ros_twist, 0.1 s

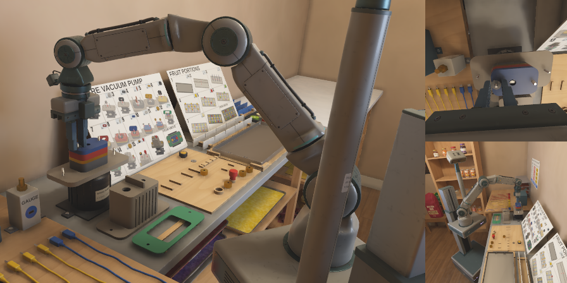R 454 470 188, 0 1 -100, 56 -83 -1, 20. Base. Camera -482 594 563, 82 -44 -35, -44 -89 9

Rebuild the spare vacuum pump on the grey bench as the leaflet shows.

twist: {linear: {x: 0.000, y: 0.003, z: 0.006}, angular: {x: 0.00, y: 0.00, z: 0.00}}
gripper: {position: 0.035}
cmd_vel: {linear: {x: 0.000, y: 0.000}, angular: {z: 0.00}}
